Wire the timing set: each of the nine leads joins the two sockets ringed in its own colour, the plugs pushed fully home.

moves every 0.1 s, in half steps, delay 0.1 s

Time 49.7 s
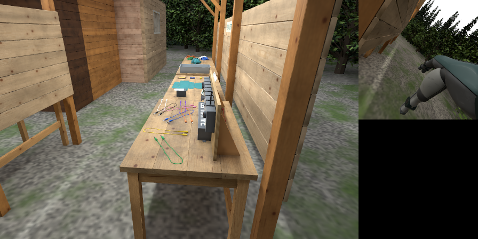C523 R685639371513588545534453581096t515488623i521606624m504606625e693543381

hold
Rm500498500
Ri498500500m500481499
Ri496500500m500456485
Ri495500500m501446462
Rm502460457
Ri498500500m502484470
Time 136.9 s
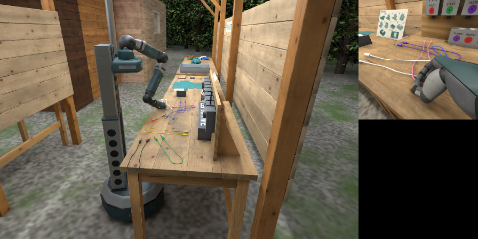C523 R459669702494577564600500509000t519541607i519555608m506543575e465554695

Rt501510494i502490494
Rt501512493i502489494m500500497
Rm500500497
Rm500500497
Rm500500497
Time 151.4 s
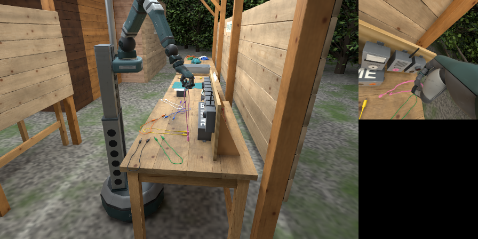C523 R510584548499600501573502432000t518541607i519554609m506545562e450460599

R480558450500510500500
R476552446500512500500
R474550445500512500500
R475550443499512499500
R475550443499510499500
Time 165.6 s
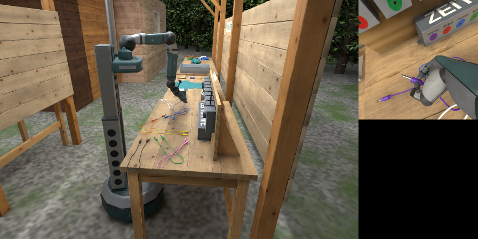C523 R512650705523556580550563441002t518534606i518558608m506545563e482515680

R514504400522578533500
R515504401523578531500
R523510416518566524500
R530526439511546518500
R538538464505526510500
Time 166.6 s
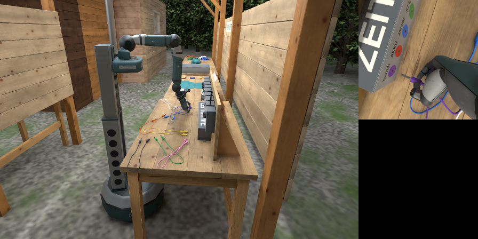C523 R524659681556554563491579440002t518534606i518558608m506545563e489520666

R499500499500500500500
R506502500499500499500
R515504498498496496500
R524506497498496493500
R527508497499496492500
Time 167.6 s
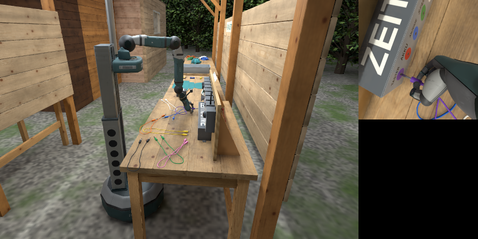C523 R531659680557552564498579439002t519534606i518557608m506545563e490523664

R501490493
hold
R504502498
R507506501
R509504502
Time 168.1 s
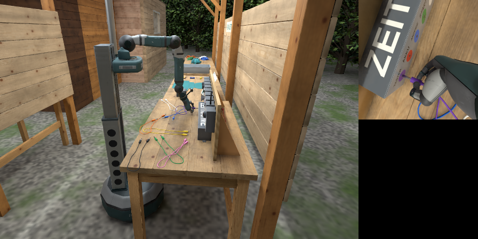C523 R532659680557552564498579438002t519534606i518557608m506545563e490523663

R507500501
R503500500
hold
hold
R500500500500500503500t500508497i502492495m500500501
R501498499500502506500t500511495i502489493
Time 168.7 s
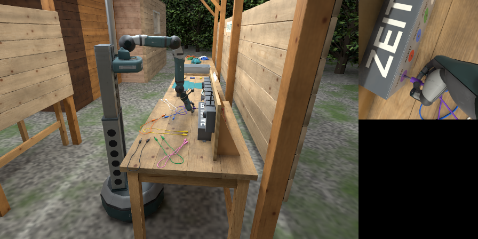C523 R532659680557552564497579438002t518534606i519557608m506545563e490523663

R506496500500504506500
R507496501t501512494i503488492m500500499
R510496501
R514496502t502513494i503487492
R517496502t502516492i503484490
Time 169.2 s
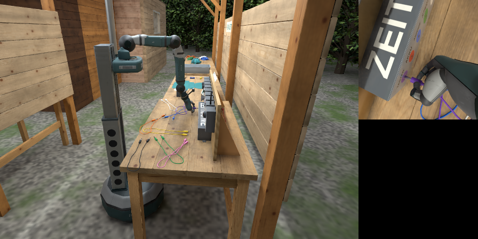C523 R533659680557554562494578438002t517534606i518558608m506545563e490522663

R520496502t503518490i504482488
R521498500t504520488i505480485
R523498501t505523486i505477482
R518496500t505524485i506476481
R520496502
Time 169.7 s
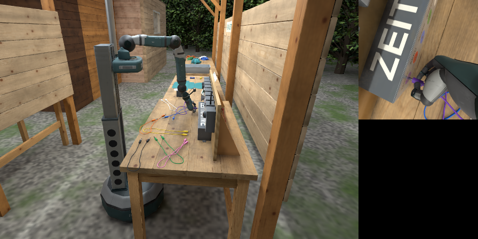C523 R536659679557554562493578438002t516535606i518558608m506545563e491522662

R523494501
R527494503
R527494503500498497500
R523496501
R521496503
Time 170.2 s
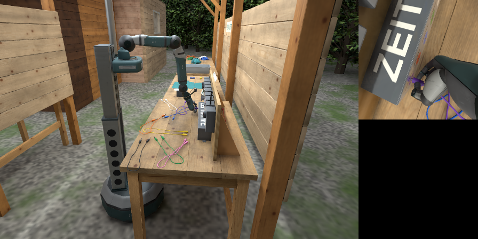C523 R539659679556554562494578438001t516535606i518558608m506545563e491523661

R521494503500500500500
hold
hold
Rt505524483i506476482
hold
hold
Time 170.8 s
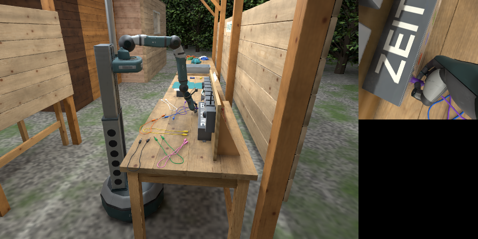C523 R539659679556555562493578437001t516535606i518558609m506545563e491523661

R514496502
R507498501
R500498500
R497500500t505519488i505481486
R496500499t501507496i501493496
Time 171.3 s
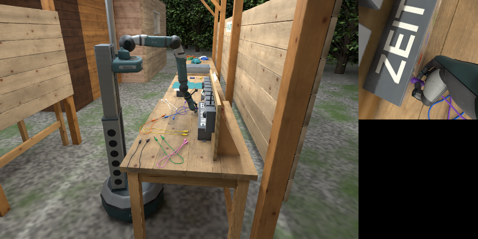C523 R539659679557554562493578438001t515536606i518558609m506545563e491522661

Rt500499500i500501500
Rt500496501i500503500
Rt499495501i499506500
R500500500t500494500i499506499m500499505
Rt502497499i500503499m500499506
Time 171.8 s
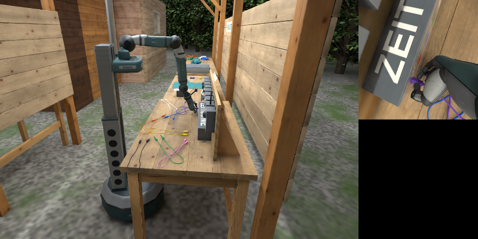C523 R539659679556554562494578437010t515529607i517564609m506544565e491522661

Rt502499499m500500506
Rm500500506
Rm500500505
Rm500499504
Rt501500500m500500502
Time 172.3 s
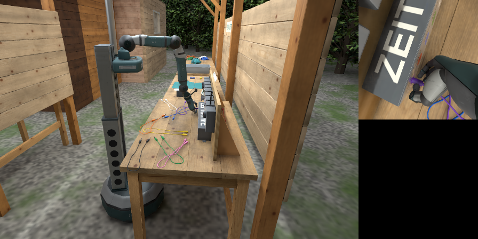C523 R539659679556554562494578438010t517529606i518565608m506543574e491522661

hold
R497500500
R487502502501500499500
R476502506
R469504507
R472502507503500500500
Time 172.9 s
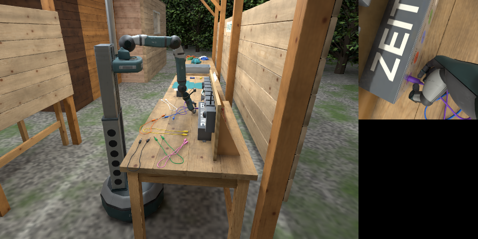C523 R535659680557554563494578438010t518529606i518565608m506544574e490522663

R482502505
hold
hold
Rt500505501i500495500
hold
Rt500504500i501494500
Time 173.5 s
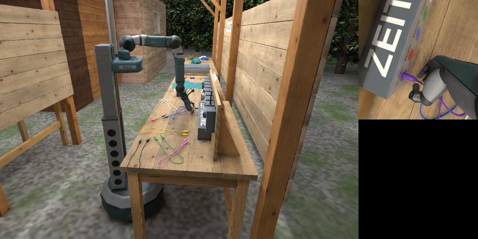C523 R532659681557553563494579439006t518532607i518562608m506544574e490523664

Ri501494500
Ri501494500
Rt500502500i501494500
Rt500503500i500499499
Rt500503500
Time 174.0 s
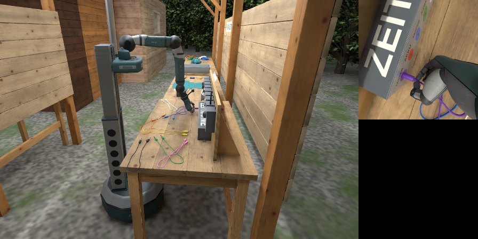C523 R532659680557553563494579439000t518536607i519555609m506544574e490523664

Rt500503500
R506498500t500504500
R511498499t500499500
R518498500500500500500t501507496i501492496m500500499
R523496501t502514491i503485491m500500497
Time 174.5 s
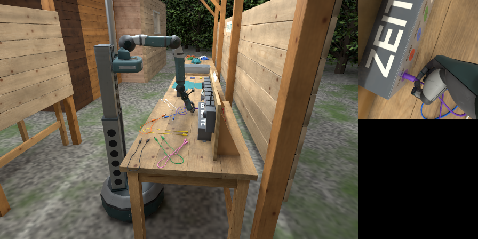C523 R534659680557553563494579439000t517538606i519555608m506544574e490523663

R523496501500500500500t504521486i505480486
R526494501t504523483i505478483m500500497
Rm500500497
Rm500500497
Rm500500497
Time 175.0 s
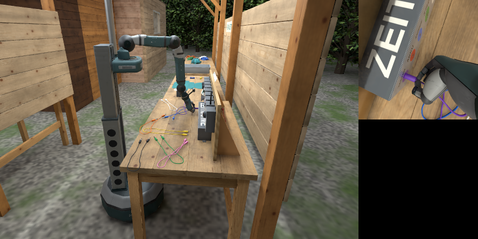C523 R534659680556554562493578438000t517540606i519555607m507544568e490523663

Rm500500497
hold
Rt505523483m500500497
Rt504522484i505479484m500500497
R519496503t504518487i504481487
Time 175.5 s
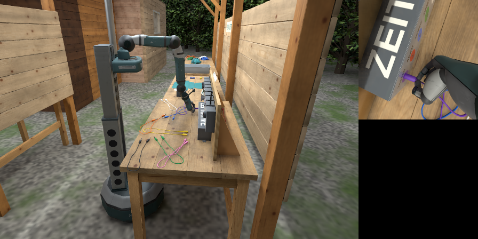C523 R534659680556554562493578438000t517540606i519555607m507544564e490523663

R511496502t504516489i504483489m500501498
R504498501500498497500t503515491i503485491
R500498500t503514491i503486491
R499500499t502509494i502491494m500500503
Rt501499499i500502498m500498507
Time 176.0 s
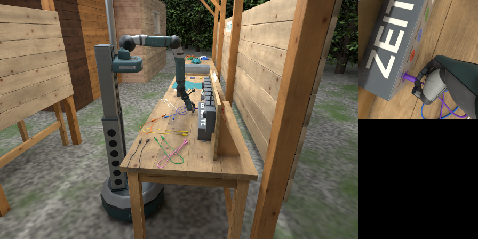C523 R534659680557554563494578438000t517539606i519554608m507545563e490523663

R499500501500500500500t501492501i499510500m500500508
Rt501490501i499511500m500499507
Rt501491502i499508501m500500505
Rt500497499
Rt500500499
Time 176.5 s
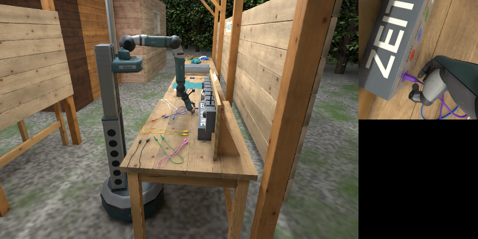C523 R533659680557553563494579438011t518528607i518565608m507543573e490523663

hold
Ri500499500
hold
R501498499
hold
hold
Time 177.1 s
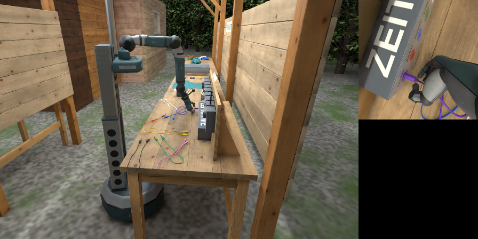C523 R533659680556553563494578438010t518529606i518564608m507544574e490522663

hold
R478494494
R457486488t499499500i499502500
R439474491500498500500
R435462495500498503500i500501500
R454428494499504513500
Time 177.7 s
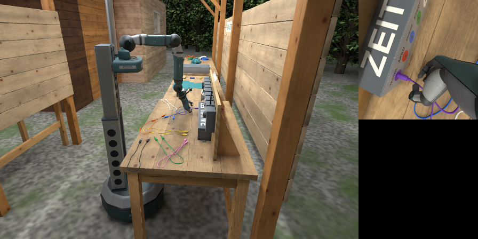C523 R524656679556554563495578438011t517528606i517566608m507544574e490516664

R478396489497512521500
R496372483497516527500
R504366480496520529500
R510364480496522531500
R510364480493522532500
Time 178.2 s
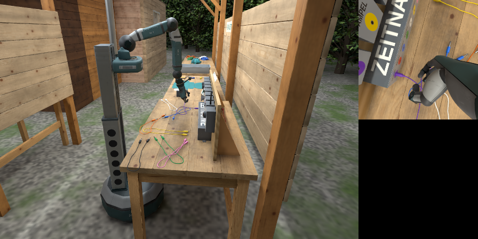C523 R520628674552565555472574439011t517528606i518566608m507544574e481483659

R510366480493522532500
R510368480493522529500
R512370481493522529500
R512372481493520529500
R512372481492520527500
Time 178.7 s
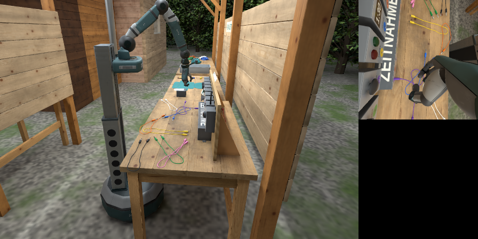C523 R522595668542580542443560444011t517528606i518566608m507544574e465461652

R513370479490520529500
R511368478490522529500
R513370479490522529500
R512374481489520528500
R512378481489520528500
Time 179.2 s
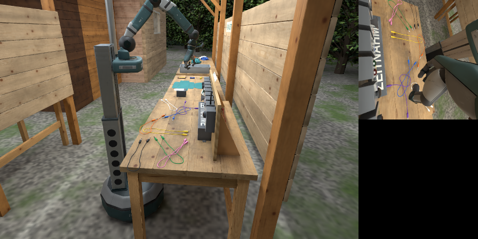C523 R524562663528592529421539452011t517528606i518566608m507544574e457454648

R509400484491516522500
R508424488494512516500
R505458494496506510500
R503484497
hold
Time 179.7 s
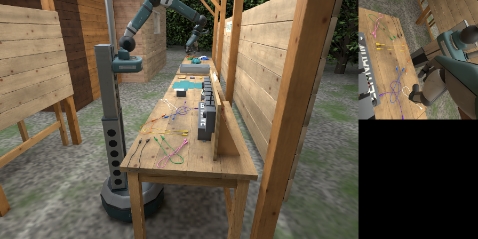C523 R525543659517596521412524459011t517528606i518566608m507544574e458454647

hold
B501500499
B509500492
B523500479
B539499465
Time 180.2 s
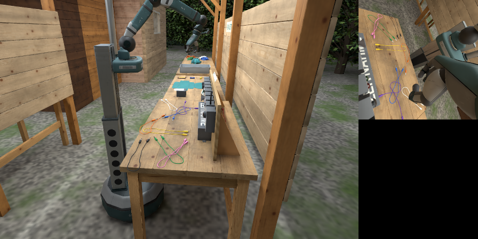C523 R528543657517596520411524461011t517528606i518566608m507544574e462454646

R513504498 B551498453
B557497448
B557497449
B551498455
B539499466
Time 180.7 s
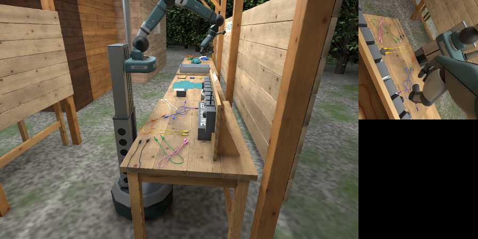C523 R559543634520596517406524477011t517528606i518566608m507544574e490454636

B523499479
hold
R490496505
hold
hold
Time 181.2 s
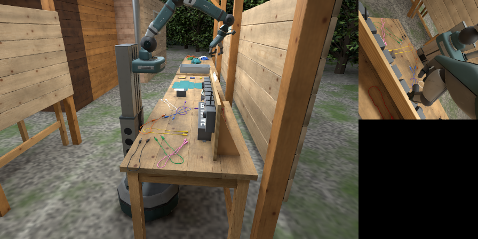C523 R563543630521596516405524481011t517528606i518566608m507544574e496454633

hold
hold
hold
hold
hold
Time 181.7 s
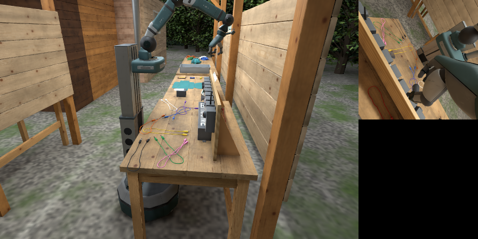C523 R563543630521596516405524481011t517528606i518566608m507544574e496454633

hold
B504500500
B514500500
B527500500
B532500502
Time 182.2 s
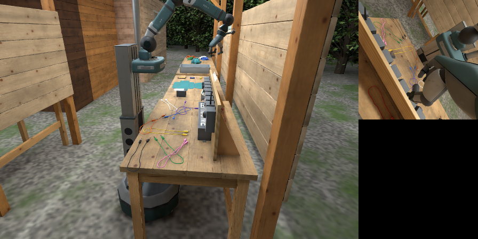C523 R567543628521596516405524481011t517528606i518566608m507544574e501454632

B524500503
hold
hold
hold
hold
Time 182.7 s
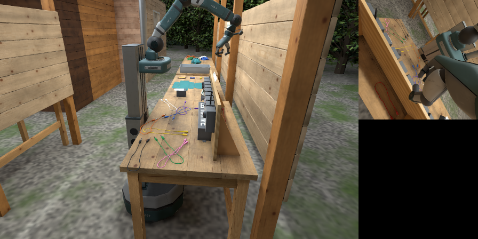C523 R573543629521596516405524480011t517528606i518566608m507544574e507454632

hold
hold
hold
hold
hold
